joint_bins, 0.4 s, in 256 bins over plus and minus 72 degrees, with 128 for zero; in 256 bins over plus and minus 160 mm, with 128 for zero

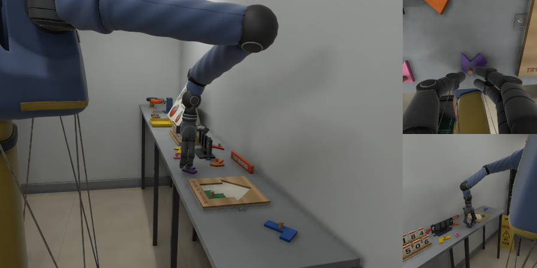R joints 87 41 -114 124 -70 -13 -78, 536 -183 889, -6 0 -100, -35 -93 3, 17, tips 0 -20 176, 15 19 177, -15 19 178. Torso joints 838. Base. Camera -12 -1251 1321, 49 84 -25, 87 -49 5

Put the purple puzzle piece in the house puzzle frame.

128 128 128 128 128 128 128 33 128 125 130 128 130 130 128 130 130 127 128 128 128
